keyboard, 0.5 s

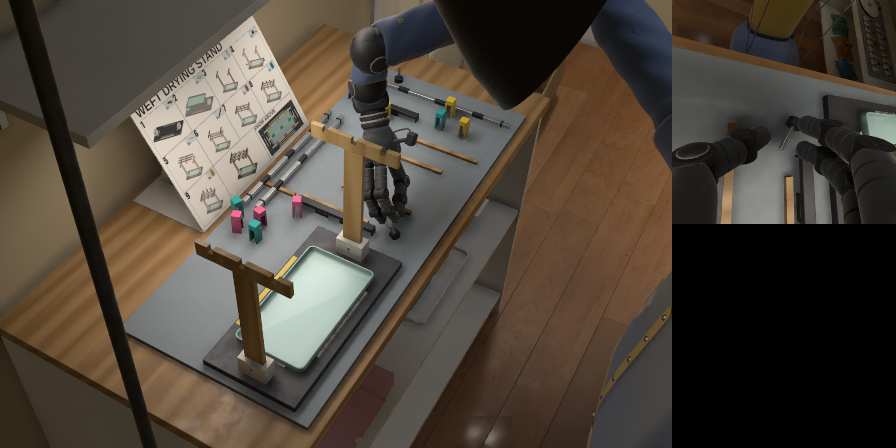R 122 1265 1286, 21 80 -57, -53 -40 -75, 28, tips 0 -26 176, 15 24 178, -15 25 178. Base. Camera 1318, 0 71 70, 100 0 0

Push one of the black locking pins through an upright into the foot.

> d8 r13 s27 i23 e11 j4 z2
